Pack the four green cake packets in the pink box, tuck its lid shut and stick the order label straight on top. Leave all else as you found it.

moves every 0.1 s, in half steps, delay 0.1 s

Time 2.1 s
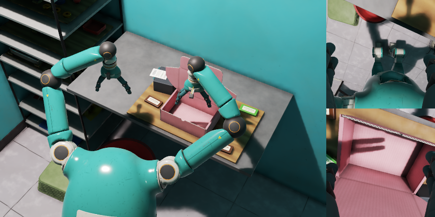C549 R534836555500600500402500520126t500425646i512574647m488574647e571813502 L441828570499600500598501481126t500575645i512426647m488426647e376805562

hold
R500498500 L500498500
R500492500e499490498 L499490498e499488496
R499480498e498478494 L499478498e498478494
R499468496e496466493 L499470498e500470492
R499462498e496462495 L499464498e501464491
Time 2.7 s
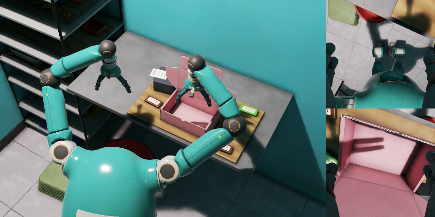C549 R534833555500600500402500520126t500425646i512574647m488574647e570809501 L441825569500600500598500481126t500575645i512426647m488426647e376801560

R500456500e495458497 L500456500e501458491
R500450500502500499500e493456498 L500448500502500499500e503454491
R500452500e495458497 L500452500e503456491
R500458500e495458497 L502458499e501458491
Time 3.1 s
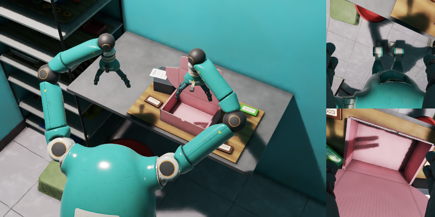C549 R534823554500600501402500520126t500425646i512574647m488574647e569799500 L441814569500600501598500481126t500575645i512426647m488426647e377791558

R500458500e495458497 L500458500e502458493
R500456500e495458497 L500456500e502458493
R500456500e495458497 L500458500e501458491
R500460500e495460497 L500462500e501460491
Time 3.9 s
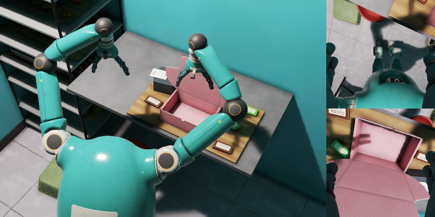C549 R534804554500600501402500520126t500425646i512574647m488574647e567781499 L441796569500600501598500481126t500575645i512426647m488426647e377773555

R500458500e497460497 L499460498502500499500e500458494
R500456500e497458497 L500456500e501456491
R499456498e496456495 L501454497e503456491
R499456498502500499500e496456493 L501456497e503456491
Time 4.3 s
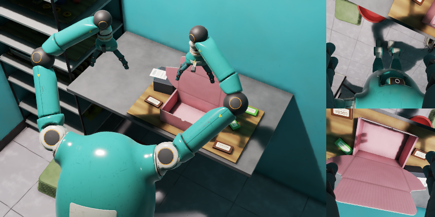C549 R534794554500600501402500520126t500425646i512574647m488574647e566772498 L441786569500600501598500481126t500575645i512426647m488426647e378763553

R499458498e496458493 L500458500e501458491
R499460498e496456493 L498460501e501458489
R500460500e494456494 L499460498e501460489
R500460500e494456494 L499460498e503460489
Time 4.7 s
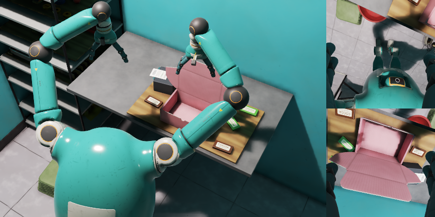C549 R534785554501600502402500520126t500425646i512574647m488574647e565762497 L441777568500600501598500481126t500575645i512426647m488426647e378754550

R500460500e491454492 L500460500e504458486
R498462501e491456490 L501462502e503460484
R501468502e491458490 L501468502e505462482
R501478504498500501500e488460489 L501476504e502464479
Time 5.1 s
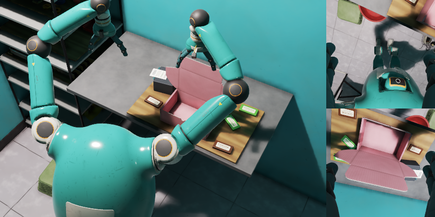C549 R533776554501600502402500520126t500425646i512574647m488574647e563752495 L441768568500600501598500481126t500575645i512426647m488426647e379745547

R501488504e490474495 L502488506498500501500e503474482
R500500506498500501500e495494504 L502498506e506490494
R502508506498500501500e500506508 L500506508498500501500
hold
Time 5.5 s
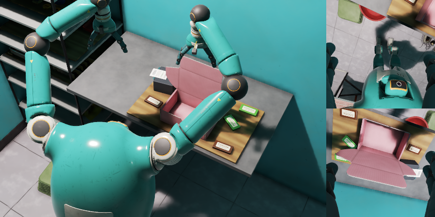C549 R534775555500600499402500520126t500425646i512574647m488574647e561750495 L441767569499600500598501481126t500575645i512426647m488426647e380742545

hold
R499494496
hold
E500543
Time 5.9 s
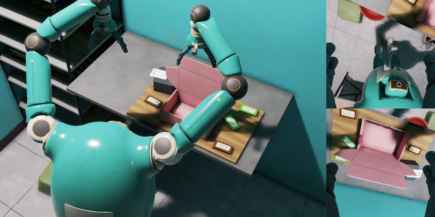C549 R534775555500600500402500520126t500425646i512574647m488574647e561750495 L441766570499600500598501481126t500575645i512426647m488426647e380742545

hold
hold
hold
L499498498
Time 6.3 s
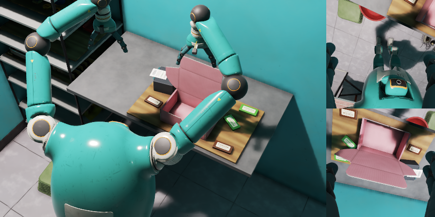C549 R534775555500600500402500520126t500425646i512574647m488574647e561750495 L441766570499600500598501481126t500575645i512426647m488426647e380742545

hold
R500498500 E499507
E496528
E492555
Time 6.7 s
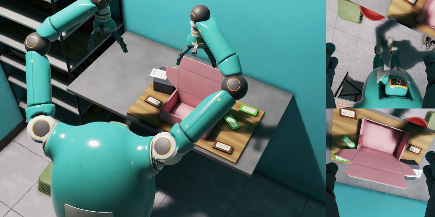C549 R534774555500600500402500520126t500425646i512574647m488574647e561750495 L441766570499600500598501481126t500575645i512426647m488426647e380742545

E490573
E490570
E494547
hold
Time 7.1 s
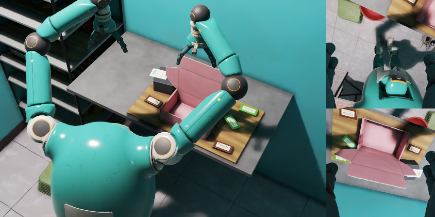C549 R534774555500600500402500520126t500425646i512574647m488574647e561750495 L441766570499600500598501481126t500575645i512426647m488426647e380742545

hold
hold
hold
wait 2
L487512499e482498496
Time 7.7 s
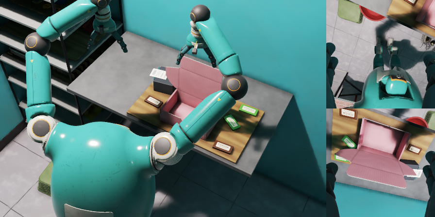C549 R534774555500600500402500520126t500425646i512574647m488574647e561749495 L441766570499600500598501481126t500575645i512426647m488426647e380742545

L471526498e458496490
L452542498e436492481
L435560498e419498477
L427564497e413510479
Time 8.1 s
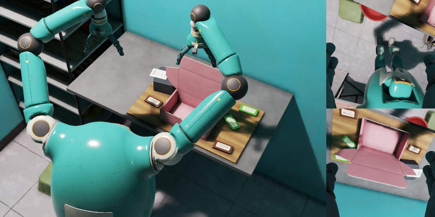C549 R534775555500600500402500520126t500425646i512574647m488574647e561749495 L433774569499600500598501481126t500575645i512426647m488426647e366741541

L424566496e415524482
L424574496
L424568496
L425568498
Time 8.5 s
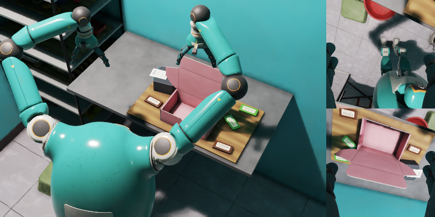C549 R534774555500600500402500520126t500425646i512574647m488574647e561749495 L417789568500600500598500481126t500575645i512426647m488426647e348748537

L425568498
L424568496
L424570496
L424570496
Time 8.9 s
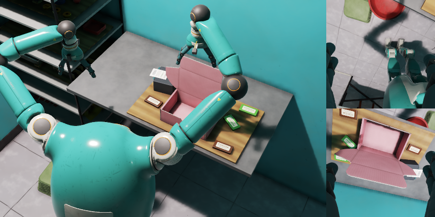C549 R534774555500600500402500520126t500425646i512574647m488574647e561749495 L400805567500600500598500481126t500575645i512426647m488426647e333757530

L425568498
L428564496
L435558496
L451544499
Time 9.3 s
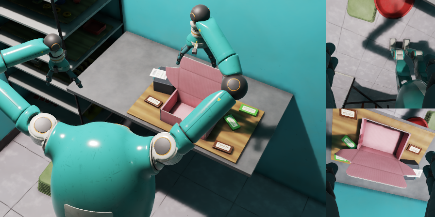C549 R534774555500600500402500520126t500425646i512574647m488574647e561749495 L383819566500600500598500481126t500575645i512426647m488426647e322764521

L470528500
L485514499
hold
hold
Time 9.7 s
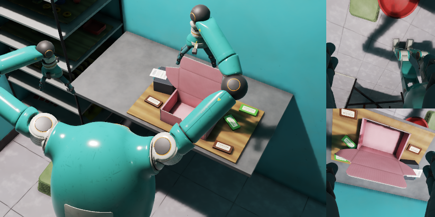C549 R534774555500600500402500520126t500425646i512574647m488574647e561749495 L377825566500600500598500481126t500575645i512426647m488426647e320765518

hold
hold
R498502501501498502500
R492504501500496506500
R488506502502494510500
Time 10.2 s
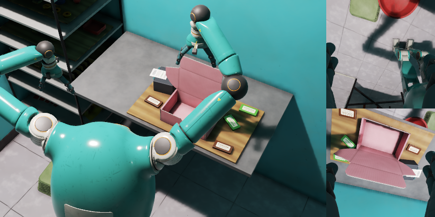C549 R533775555498600500402498519126t500425646i512574647m488574647e561750495 L377825566499600500598500481126t500575645i512426647m488426647e320765518

R484508502504490516500
R477510502506488521500
R474510503506486523500
R469506503508486527500
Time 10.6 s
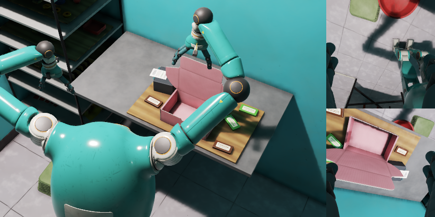C549 R528777556483599503402483510126t500425646i512574647m488574647e564752493 L377825566499600500598500481126t500575645i512426647m488426647e320765518

R464504500510484533500
R460500500512482538500
R455494499513484542500
R454486498516486543500
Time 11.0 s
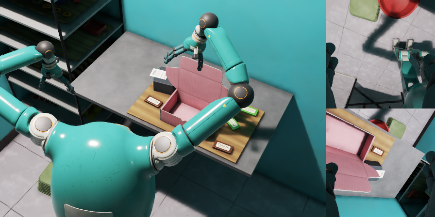C549 R518777556456590508410457495126t500425646i512574647m488574647e568757490 L377825566499600500598500481126t500575645i512426647m488426647e320765518

R454476498519486546500e523522470
R458464496520488550500e521516469
R463454497522492554500
R468446499524498555500
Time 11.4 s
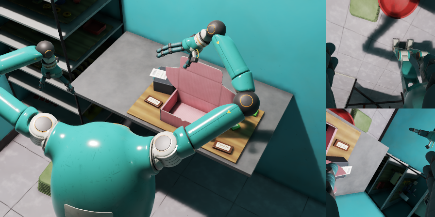C549 R508768556426566515433429479126t500425646i512574647m488574647e573762484 L377825566500600500598500481126t500575645i512426647m488426647e320765518

R477436502526504554500
R488426502526508554500
R501420504526514554500
R516418509524522555500
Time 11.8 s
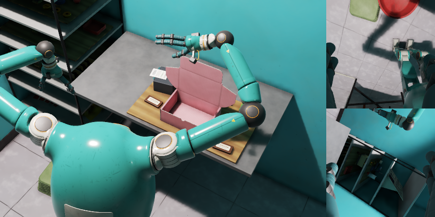C549 R504752557408526530464414465126t500425646i512574647m488574647e578767474 L377825566500600500598500481126t500575645i512426647m488426647e320765518

R531420514521528552500
R546424520520534548500
R560432523514542544500
R571448525508548540500
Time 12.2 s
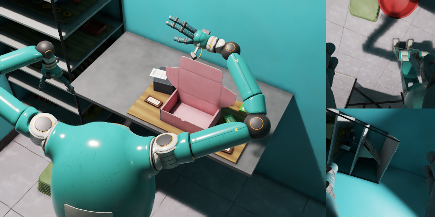C549 R514734561417488554486410458126t500425646i512574647m488574647e580768463 L377825566500600500598500481126t500575645i512426647m488426647e320765518

R580464526502550535500
R585484528496554529500
R587504528489558521500
R583520518483558513500
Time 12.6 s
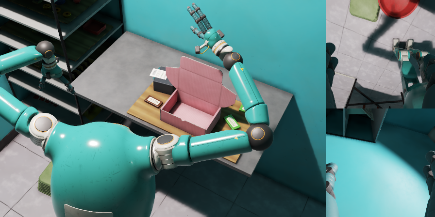C549 R533730568450474583490407465126t500425646i512574647m488574647e579766450 L377825566500600500598500481126t500575645i512426647m488426647e320765518

R571530508480554503500
R556536496476546494500e480472456
R538540486473540484500e477468460
R523548477468534476500e477468460
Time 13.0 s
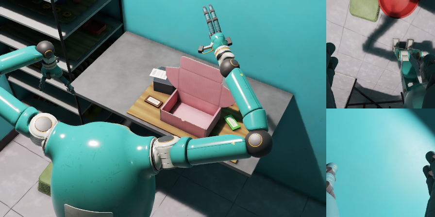C549 R546738568482491598477404487126t500425646i512574647m488574647e575760441 L377825566499600500598500481126t500575645i512426647m488426647e320765518

R519556470464528471500e478472463
R522574466458522466500e478476468
R532590465455516463500e479482472
R539594460454510462500e481486473
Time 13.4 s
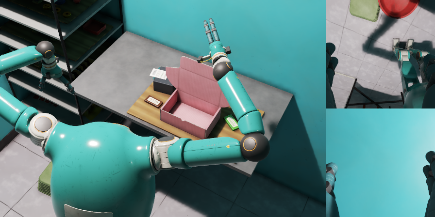C549 R552754561502523597455413521126t500425646i512574647m488574647e570755433 L377825566499600500598500481126t500575645i512426647m488426647e320765518

R545596456453506464500e485490476
R548596450452502467500e488494479
R548596446452498469500e491496480
R546592440453492470500e491496480
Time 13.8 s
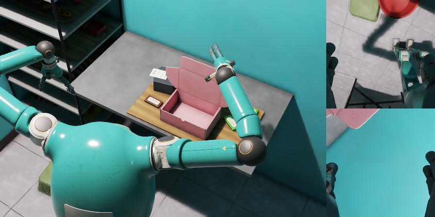C549 R563776549514553584436440548126t500425646i512574647m488574647e567753428 L377825566500600500598500481126t500575645i512426647m488426647e320765518

R544588435452488475500e490496484
R539586432452486479500e491498488
R534580430453484481500
R530576430454482485500
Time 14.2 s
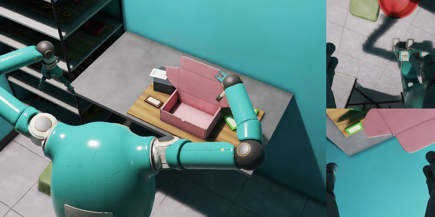C549 R572796534517577562423472557126t500425646i512574647m488574647e564752424 L377825566499600500598500481126t500575645i512426647m488426647e320765518

R527570428455480489500
R524564427459478492500
R521556429462478495500
R515548431465480498500
